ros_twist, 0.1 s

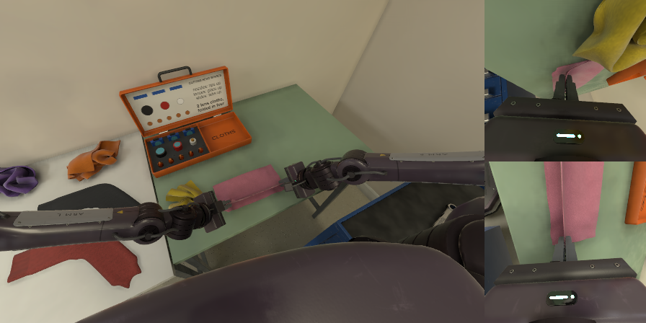R 410 -263 22, 45 26 -85, 85 16 50, 2. L 383 -40 24, 36 -61 -70, 93 16 34, 2. Base. Head -16 54. Camera 125 -22 640, 56 -16 -81, -27 -96 0

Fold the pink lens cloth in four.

right_twist: {linear: {x: 0.000, y: 0.000, z: 0.000}, angular: {x: 0.00, y: 0.00, z: 0.00}}
right_gripper: {position: 0.020}
left_twist: {linear: {x: 0.000, y: 0.000, z: 0.000}, angular: {x: 0.00, y: 0.00, z: 0.00}}
left_gripper: {position: 0.020}
cmd_vel: {linear: {x: 0.000, y: 0.000}, angular: {z: 0.00}}
head: {pan: 0.00, tilt: 0.00}
